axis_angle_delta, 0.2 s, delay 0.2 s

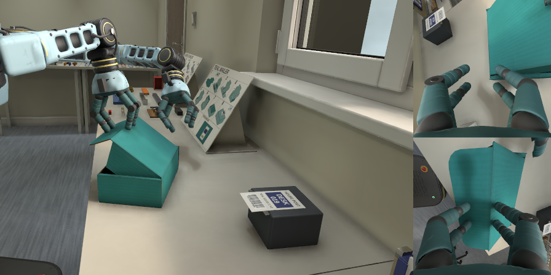R 487 10 162, 21 0 -98, 98 0 21, 40, tips 18 -28 131, 19 28 131, -19 27 131, -19 -28 131. L 622 130 140, 24 -61 -76, -95 4 -32, 41, tips 18 29 131, 19 -29 131, -19 -29 131, -19 29 131. Base. Camera 760 -758 397, -6 95 -31, 100 8 6

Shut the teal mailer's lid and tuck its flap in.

right position: 0.0 0.0 -0.1; gripper: 4.0; thumb: 0.0 0.0 0.1; index: 0.0 0.0 0.0; middle: 0.0 0.0 0.0; ring: 0.0 0.1 0.0
left position: 2.3 -4.0 -1.2; rotation: -0.13 0.31 0.94 46.9; gripper: 4.1; thumb: 0.0 0.0 0.0; index: 0.0 0.1 0.0; middle: 0.0 0.0 0.0; ring: 0.0 0.0 0.0
base: 0.0 0.0 0.0
